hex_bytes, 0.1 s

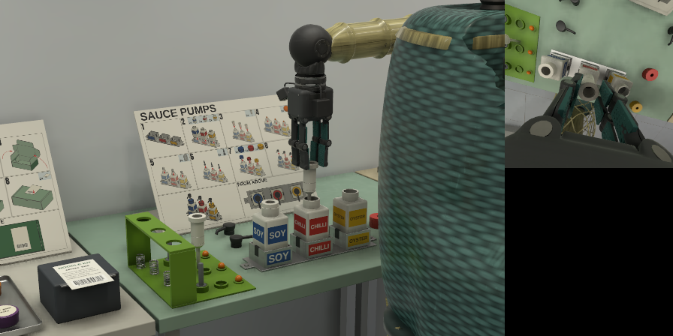R 115 451 1675, 0 100 1, 87 0 49, 32. Camera 660, 0 27 96, 100 1 0

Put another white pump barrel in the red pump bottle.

7F97F581E801785800BD1
